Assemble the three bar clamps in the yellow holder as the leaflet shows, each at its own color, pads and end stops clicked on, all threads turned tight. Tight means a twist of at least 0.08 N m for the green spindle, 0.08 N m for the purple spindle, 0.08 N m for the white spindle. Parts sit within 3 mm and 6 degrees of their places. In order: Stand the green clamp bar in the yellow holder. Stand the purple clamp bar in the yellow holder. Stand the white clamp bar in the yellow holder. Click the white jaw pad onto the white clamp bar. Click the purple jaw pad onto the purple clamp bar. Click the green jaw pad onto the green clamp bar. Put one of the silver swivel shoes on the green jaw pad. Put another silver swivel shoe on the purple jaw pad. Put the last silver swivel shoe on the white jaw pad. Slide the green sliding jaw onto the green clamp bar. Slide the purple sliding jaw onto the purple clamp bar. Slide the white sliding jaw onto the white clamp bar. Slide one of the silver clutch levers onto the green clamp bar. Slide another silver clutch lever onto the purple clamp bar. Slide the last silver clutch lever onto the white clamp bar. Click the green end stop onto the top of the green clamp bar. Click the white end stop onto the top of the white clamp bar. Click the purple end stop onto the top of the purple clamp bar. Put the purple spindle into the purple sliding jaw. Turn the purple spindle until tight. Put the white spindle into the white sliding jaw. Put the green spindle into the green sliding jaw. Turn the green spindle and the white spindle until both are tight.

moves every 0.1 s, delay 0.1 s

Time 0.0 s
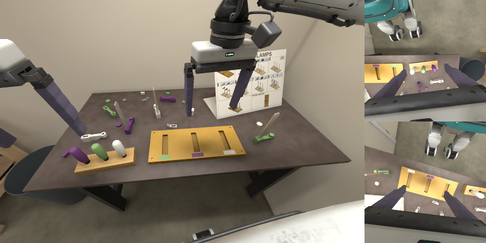C546 R521563322500600500403500477128e592507303 L426556291500600500403500476128e378502235

hold
R500497500 L500497500
R500490500e500491500 L500490500e500491500
R500483500e500482500 L500483500e500482500
R500481500e500479500 L500481500e500479500
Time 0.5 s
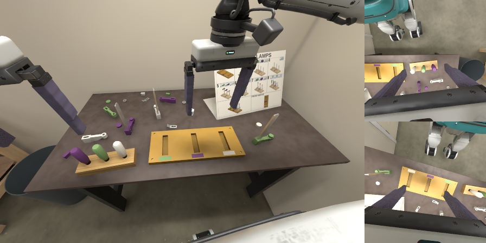C546 R521562322500600500403500477128e592507303 L426556291500600500403500476128e378502235

R500484500e500482500 L500484500e499482500
R500490500e500490500 L500491500e499490500
hold
hold
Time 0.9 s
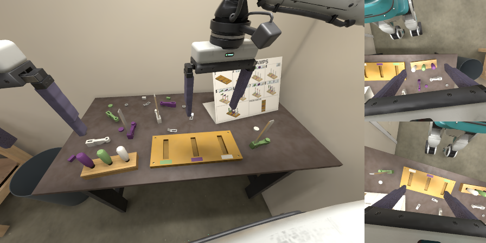C546 R521563322500600500403500477128e592507303 L426557291500600500403500476128e378503235

hold
L500499500
R500500500
R504500501500503500500
R512499502500508500460
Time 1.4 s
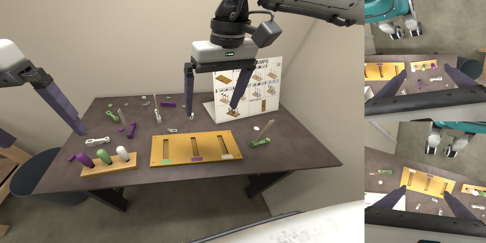C546 R521563322500600500403500478128e592507303 L426556291500600500403500476128e378502235

R523501504500515500460
R533504506500522500460
R540508507500527500500
R545510508500530500460e532511480
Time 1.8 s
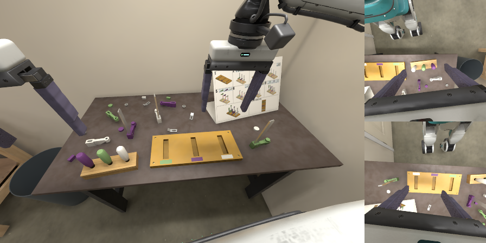C546 R532564324500600500400500505098e600509299 L426556291500600500403500476128e378502235

R547512508500531500460e531512478
R547512508500532499460e529514478
R547512508500532499460e526515478
R547512508500532500500e524516477
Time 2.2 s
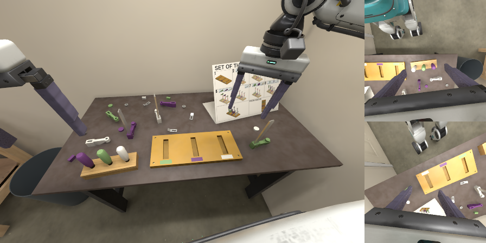C546 R551569327499600500411500546088e614516290 L426557291500600500403500476128e378503235

R547512508500531500467
R547513508500531499500
R542513508500528499500
R534513506500523499500
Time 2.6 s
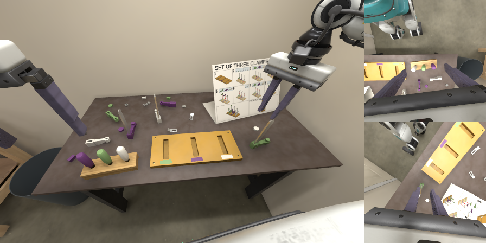C546 R574575332499600500448500585034e624523280 L426557291500600500403500476128e378503235

R523512504500516499500
R512512502500508499500
R504509501
hold
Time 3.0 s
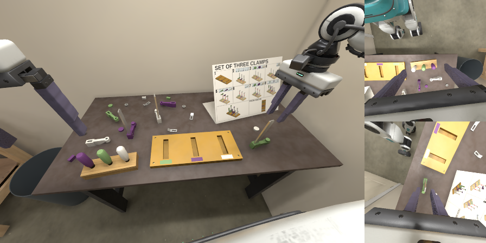C546 R583581333500600500466500594034e628528275 L426557291500600500403500476128e378503235

R500500500501500500500
hold
R500500500500500500500
hold
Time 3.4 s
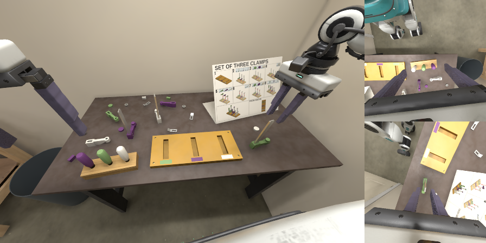C546 R583581333500600500467500594034e628528275 L426557291500600500403500476128e378503235

R500500500
hold
hold
R500504500
R500510500
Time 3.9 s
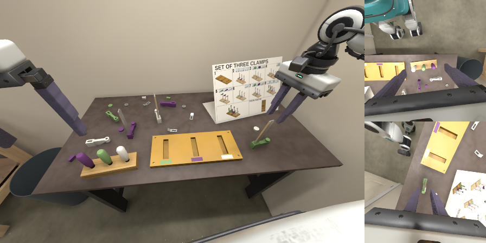C546 R583581333500600500466500594034e628528275 L426557291500600500403500476128e378503235

R500518499500501500500
R499524499
R499529499500501500500
R500531499
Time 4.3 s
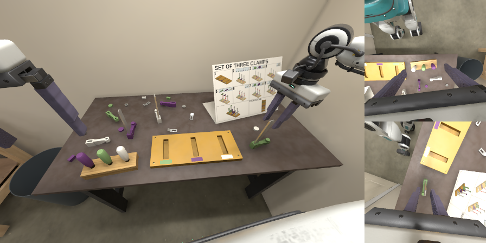C546 R583589333500600500467500594034e629530274 L426557291500600500403500476128e378503235

R500530500
R500527500
R500521500
R500514500
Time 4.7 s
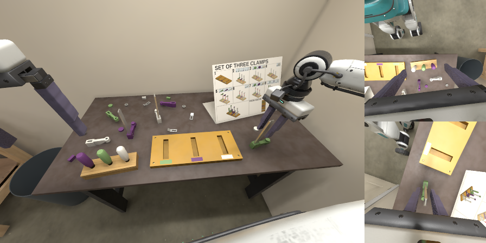C546 R582603333500600500468500595034e629533274 L426557291500600500403500476128e378503235

R500508500
hold
hold
R500500500500500500466
hold
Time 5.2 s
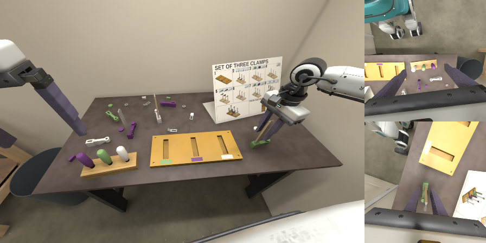C546 R582606333500600500468500595034e629533274 L426557291500600500403500476128e378503235

hold
hold
hold
hold
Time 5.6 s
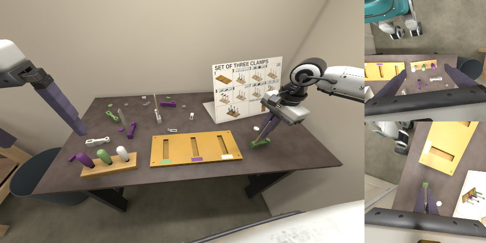C546 R582606333500600500468500595006e629533274 L426557291500600500403500476128e378503235

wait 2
R498489500500501500500
R494479500500503500500e498492502
R479475502501510500500e493487511
R463476501500518500500e486484522
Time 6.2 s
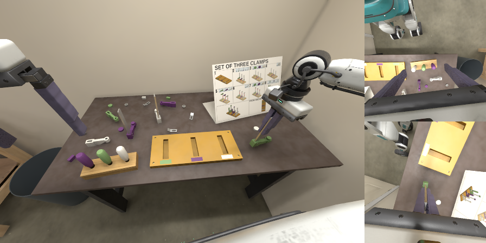C546 R580600333500600500472500596006e629532275 L426556291500600500403500476128e377502235

R450483502500525500500e478481531
R442491502501529500500
R438496502501530500500
R438498502500531500500
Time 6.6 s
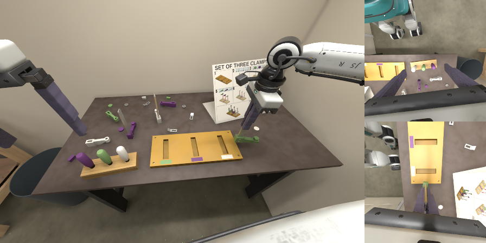C546 R557594333500600500511500599006e619524287 L426557291500600500403500476128e378502235

R438498503500532501500
R438498502501531501500e454484530
R438498502501531500500
R438498502501531500500
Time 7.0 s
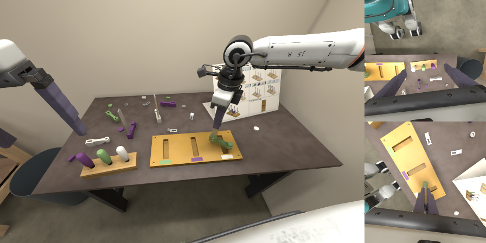C546 R530594334501600499556500583006e600518302 L426556291500600500403500476128e378502235

R438498502500531501500
R439498503500531501500
R439498503501531500500
R440499502501530500500e442495506
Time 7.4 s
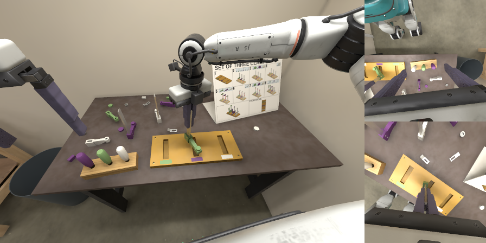C546 R502594334500600499588500548006e576515311 L426556291500600500403500476128e378502235

R448502502501526500500
R460504502501521501500
R476507502500513501500
R490509502500506500500
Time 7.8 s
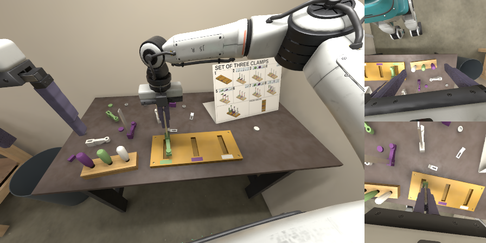C546 R481595335500600500599500514006e553514313 L426556291500600500403500476128e378502235

R497506501500502500500
hold
R501499500
R501499500
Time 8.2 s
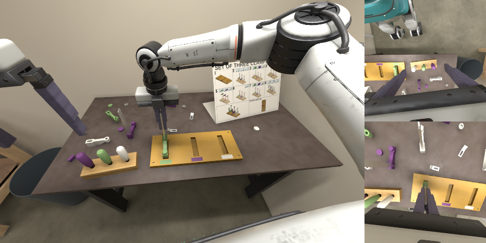C546 R480598335500600500599500510006e550516313 L426556291500600500403500476128e378502235

hold
hold
hold
R501504500500501500500
R501509500
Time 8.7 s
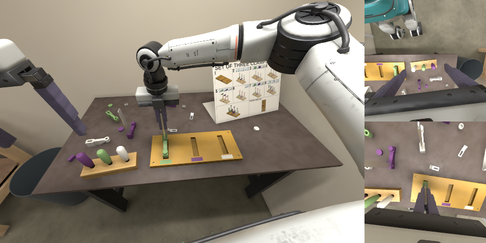C546 R480598335500600500599500511006e550516313 L426556291500600500403500476128e378502235

R501509500
R500507500
R500508500
R500508500
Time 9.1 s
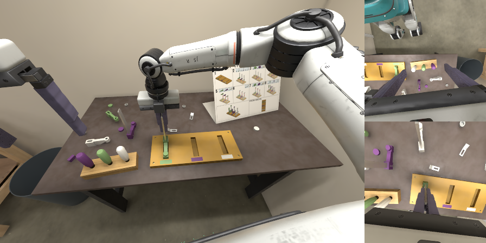C546 R480602335500600500600500510006e550518314 L426556291500600500403500476128e378502235

R500504500
hold
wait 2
R500502499500500500515
hold
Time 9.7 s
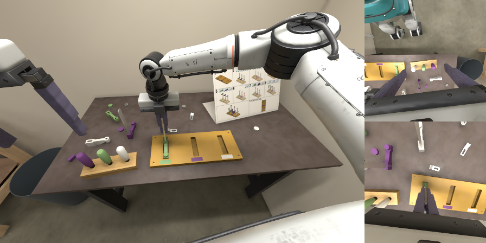C546 R480604335500600500600500510006e550519314 L426556291500600500403500476128e378502235

hold
hold
hold
hold
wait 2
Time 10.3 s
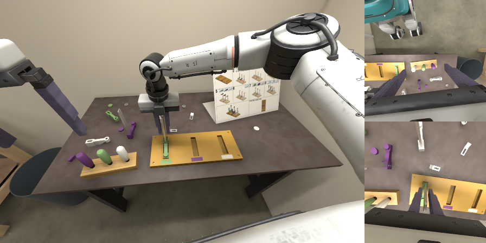C546 R480604335500600500600500510021e550519314 L426556291500600500403500476128e378502235

R500489501 L494497495500498500500
R500477501500500500529 L486494489500496500460
R500463500 L477495480500493500460
R501455499 L469497474500490500460
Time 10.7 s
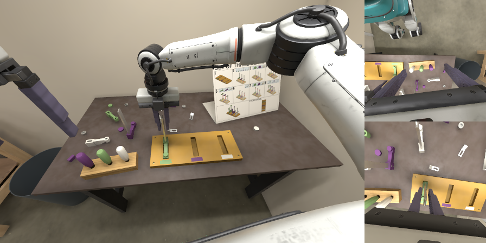C546 R480597335500600500600500510021e550517313 L422555287500600500404500472128e376504232

R502456499500498500500 L466499472500489500500
R505464499500495500500 L467501472499490500460e488519467
R510477498499490500500 L475504479499492501460
R516490497499485500500 L484506486499495501460
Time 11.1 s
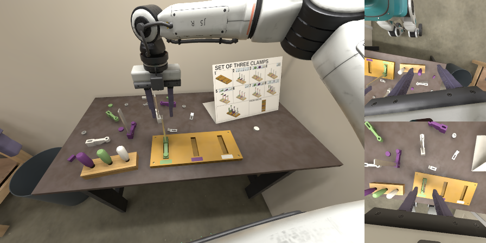C546 R482580335500600500599500515050e553509311 L408555275501600501410501457070e370512217

R524496496500478500500 L492504493499497501475
R530497494500472500500e531497499
R534497493500468500500 L500500500
R536497493500466499500
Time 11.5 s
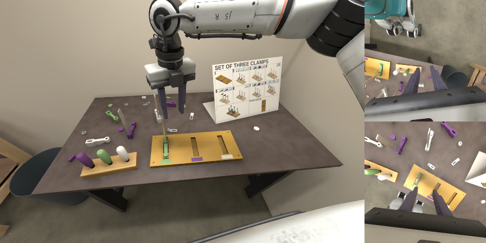C546 R493578333499600500586501550050e563508311 L405556272500600500411500454035e368516213

R536497493500466499500
R535497493500466500500
R535497492499466500500
R536497493499466499500
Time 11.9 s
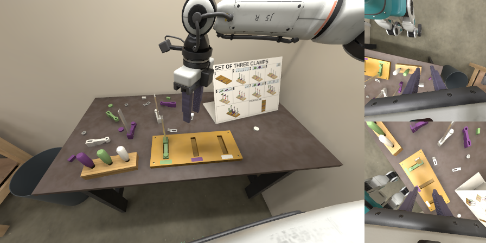C546 R507577330499600500555500584050e580510309 L405557272500600500411500454035e368516213

R536497493500466499500
R535497492500466499500e531506487
R535497492500466499500e530506485
R536497493500466499500e530508484
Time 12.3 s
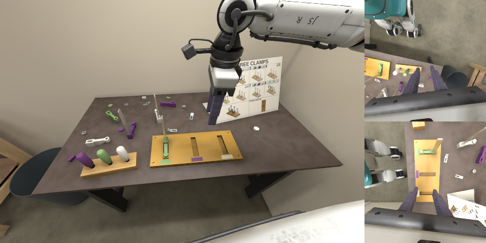C546 R523575327500600500505500600050e595513304 L405557272500600500411500454035e368516213

R536497493499466499500e529509483
R536497493499466499500
R535496493500465500500
R535496493500465500500
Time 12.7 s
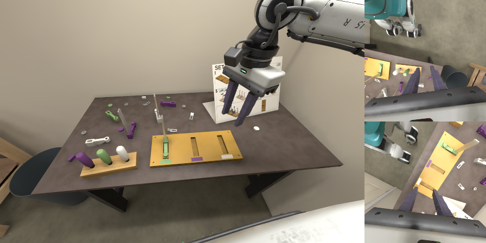C546 R541573323500600500448500586050e608517296 L405556272500600500411500454035e368516213

R536497492499466499500
R536498492499466499500
R535498493500466499500
R535497493500466499500
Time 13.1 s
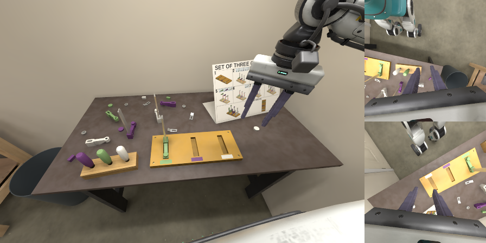C546 R557572320499600500412499548050e620523286 L405556272500600500411500454035e368516213

R534498493500467499500
R531500494500470499500
R523502495500477499500
R516503496500485499500
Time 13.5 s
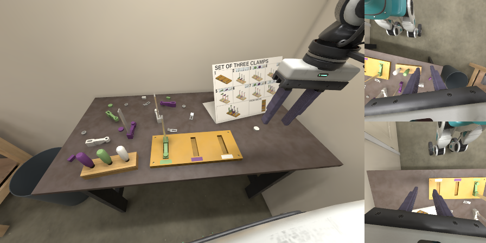C546 R571571318499600500400499502050e628529276 L405556272500600500411500454035e368516213

R508502498500492499500
hold
hold
B501500499
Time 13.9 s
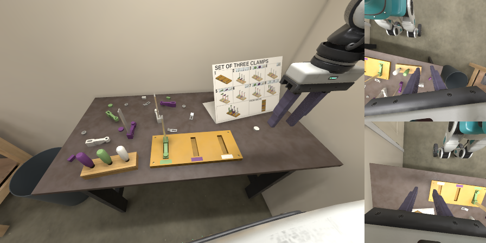C546 R574572317500600500400500491050e630530273 L405556272500600500411500454035e368516213

B506500491
B516500477
R501501502 B527499461
L500501503 B537498448
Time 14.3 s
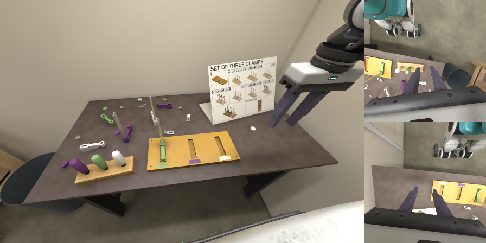C546 R574572317500600500400500492050e629530274 L405556273500600500411500454035e368516214

R501501501 B543498439
L501500502 B546497434
B546497434
B543498439
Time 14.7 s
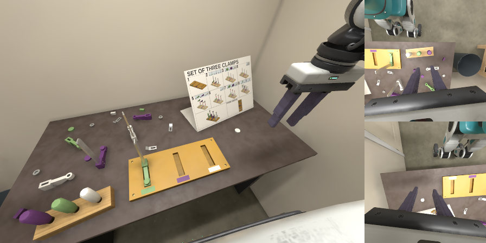C546 R574572317500600500400500492050e629531273 L405556273500600500411500454035e369516207

B536498448
B527498460
B517499475
L500499497
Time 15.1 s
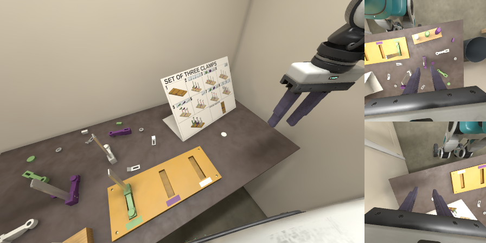C546 R574572317500600500400500492050e630530272 L405556273500600500411500454035e368515213

R499499499
R499499499
L500500500
hold
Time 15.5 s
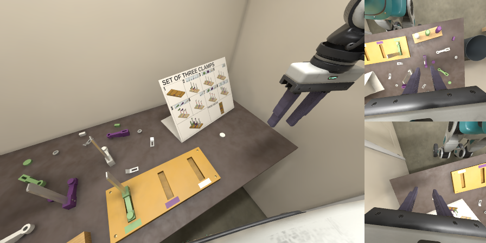C546 R574572317500600500400500492050e629530273 L405556272500600500411500454035e368516213

hold
hold
L500508500
L500518501
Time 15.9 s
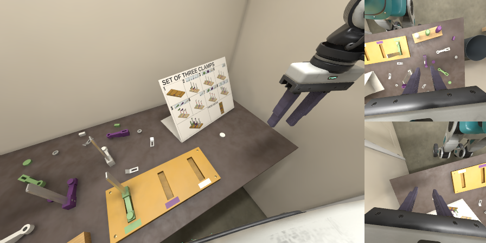C546 R574572317500600500400500492050e629530273 L405556272500600500411500454035e368516213

L500526502
L500531501
L500536501
L500537502500501500500
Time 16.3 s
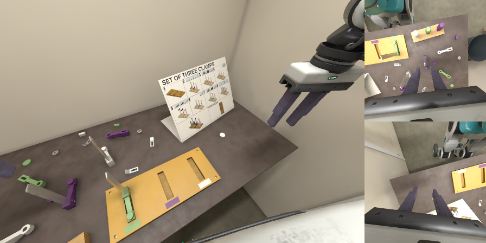C546 R574572317500600500400500492050e629530273 L405569273500600500411500454035e367520212

L500530502
L501520501
L501510500
hold
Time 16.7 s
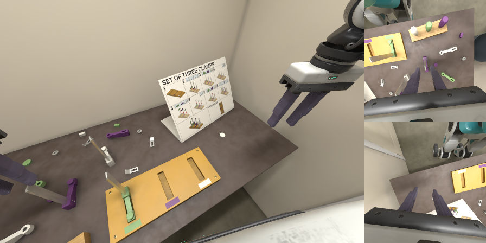C546 R574572317500600500400500492050e629530273 L405581273500600499411499455035e366525211

L500500500
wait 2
L500506500
L500514500
L499521501501500499500
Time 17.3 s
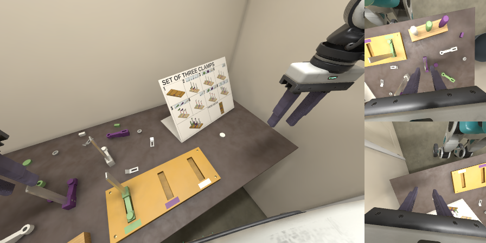C546 R574572317500600500400500492050e629530273 L405581274500600500411500455035e366526211

L500526501
L500530500e500504498
L500531500
L500528500
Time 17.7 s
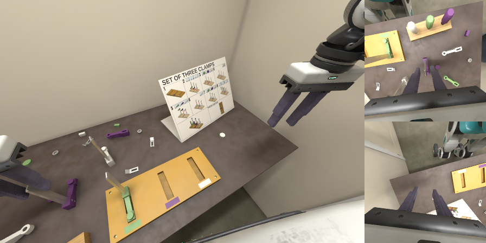C546 R574572317500600500400500492050e630530273 L405592274501600500411501455035e366528209

L500525499
L500519500
L500512500
L500506500
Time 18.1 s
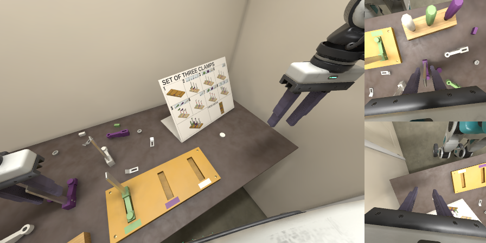C546 R574572317500600500400500492050e629530273 L405604274501600500411501455035e365530210

hold
hold
L500499500500499500466
hold
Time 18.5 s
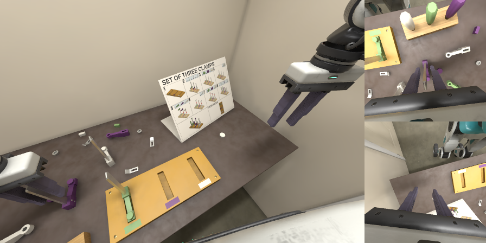C546 R574572317500600500400500492050e629530273 L405606274500600501411501455035e365531210

L500500500500500500500
hold
hold
hold
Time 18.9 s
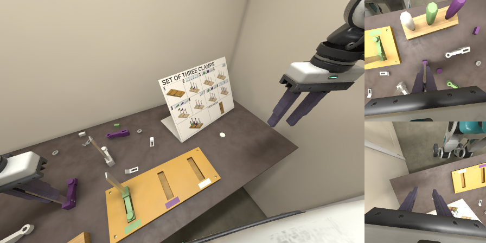C546 R574572317500600500400500492050e629530273 L405606274500600500411501454006e365531210

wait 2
L502493501500498500500
L505487502500495500500
L510487505500488500500
L516489508500480500500
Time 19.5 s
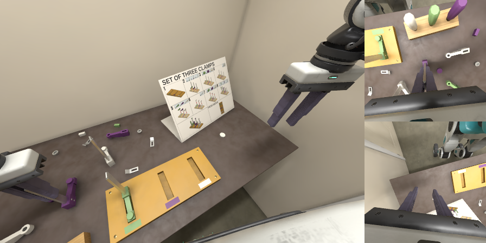C546 R574572317500600500400500492050e630530273 L406604274500600500412500452006e366530211

L521490513501472500500e504484524
L525491517501467500500e507480531
L525492521500465500500e510480536
L525493523500464499500e512480534
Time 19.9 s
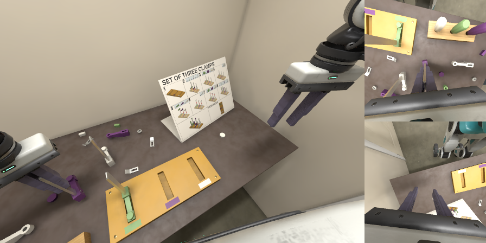C546 R574572317500600500400500492050e629530273 L415599279500600500439500421006e367523222

L525494525501464499500
L524493526501465500500
L524493527501465500500
L524494527501464500500
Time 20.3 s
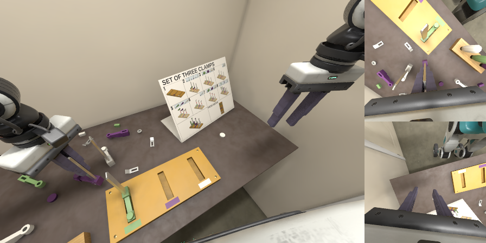C546 R574572317500600500400500492050e629530273 L426597290500600499490499401006e374515238

L524494525501464501500
L525493524501465500500e523486527
L525493522501465500500e524486524
L525494520501464500500e525488523
